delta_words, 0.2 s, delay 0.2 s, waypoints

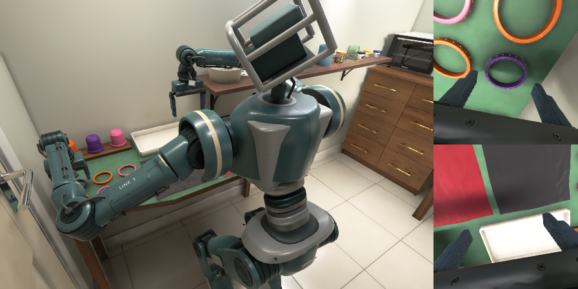R -102 409 864, 0 100 0, -87 0 -49, 110. L -507 595 651, -15 96 25, -86 0 -51, 84. Base. Camera 1374, 1 55 84, 100 -2 0

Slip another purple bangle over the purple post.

R near 1 L down 6 tipaway 0 B500500500
